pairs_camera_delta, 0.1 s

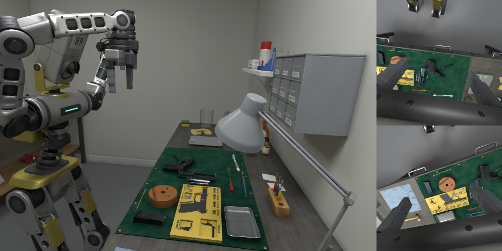R -228 -130 780, -4 96 27, 22 -25 94, 110. L -274 -270 1052, -4 96 27, 22 -25 94, 110. Base. Camera 1401, 4 -96 -27

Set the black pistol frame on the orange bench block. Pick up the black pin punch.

R: position x=+9 y=+7 z=+3 rotation rx=-0.2 ry=+5.1 rz=-3.5 grip=-30 | L: position x=+1 y=+9 z=+11 rotation rx=+0.3 ry=-3.7 rz=-1.5 grip=-40 | base forward=+0 left=+0 turn_left=+0.0
